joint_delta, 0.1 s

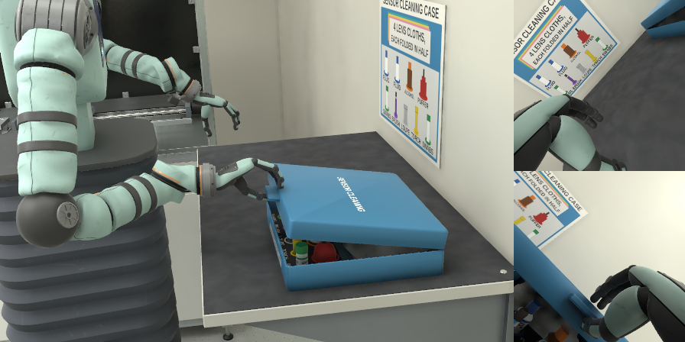R joints -11 33 -46 119 -56 -65 109, 357 -186 140, 75 -8 -65, 65 -7 76, 22, tips 12 22 104, 18 56 105, 4 56 105. L joints -9 68 -28 130 23 -55 74, 336 304 133, 18 -2 -98, -98 11 -18, 59, tips 12 -4 104, 18 -75 105, 3 -75 105. Torso joints 418. Base. Camera 119 -1289 591, 18 92 -34, 98 -21 -7

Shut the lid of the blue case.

R496491492462452505548499t501502500i500500500m500500500 L500500500500500500500501t500499500i500500500m500500500 B500500500
